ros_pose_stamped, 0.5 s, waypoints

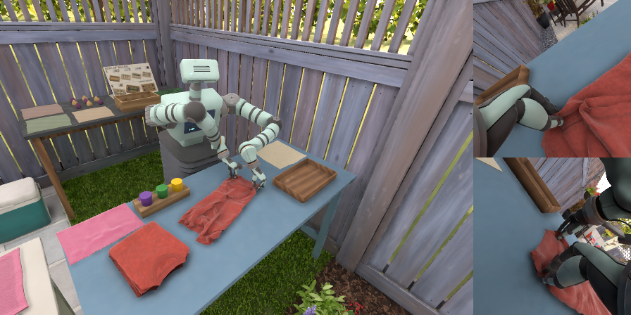R 427 37 15, 13 -6 -99, 97 22 11, 0, tips 12 31 105, 18 41 105, 7 43 106. L 571 86 15, -6 -13 -99, -86 -49 12, 0, tips 14 -30 105, 18 -43 106, 6 -43 106. Base. Camera 1247 -564 775, -68 51 -53, 58 81 4
right_pose: {position: {x: 0.4273, y: 0.0366, z: 0.0151}, orientation: {x: 0.622, y: 0.780, z: 0.018, w: 0.068}}
right_gripper: {position: 0.0000}
right_thumb: {thumb_x: 0.0117, thumb_y: 0.0314, thumb_z: 0.1052}
right_index: {index_x: 0.0179, index_y: 0.0414, index_z: 0.1053}
right_middle: {middle_x: 0.0070, middle_y: 0.0429, middle_z: 0.1061}
left_pose: {position: {x: 0.5706, y: 0.0861, z: 0.0149}, orientation: {x: 0.864, y: -0.498, z: 0.007, w: 0.073}}
left_gripper: {position: 0.0002}
left_thumb: {thumb_x: 0.0135, thumb_y: -0.0301, thumb_z: 0.1055}
left_index: {index_x: 0.0179, index_y: -0.0431, index_z: 0.1058}
left_middle: {middle_x: 0.0059, middle_y: -0.0427, middle_z: 0.1056}
base: {forward: 0.0000, left: 0.0000, turn_left: 0.000}

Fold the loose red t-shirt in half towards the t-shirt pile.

right_pose: {position: {x: 0.4311, y: 0.0372, z: 0.0124}, orientation: {x: 0.619, y: 0.783, z: 0.011, w: 0.066}}
right_thumb: {thumb_x: 0.0158, thumb_y: 0.0617, thumb_z: 0.0906}
right_index: {index_x: 0.0154, index_y: 0.0219, index_z: 0.0958}
right_middle: {middle_x: 0.0043, middle_y: 0.0324, middle_z: 0.1004}
left_pose: {position: {x: 0.5683, y: 0.0844, z: 0.0133}, orientation: {x: 0.864, y: -0.498, z: 0.006, w: 0.074}}
left_gripper: {position: 0.0004}
left_thumb: {thumb_x: 0.0163, thumb_y: -0.0608, thumb_z: 0.0905}
left_index: {index_x: 0.0154, index_y: -0.0217, index_z: 0.0948}
left_middle: {middle_x: 0.0038, middle_y: -0.0335, middle_z: 0.1001}
base: {forward: 0.0001, left: 0.0007, turn_left: 0.000}
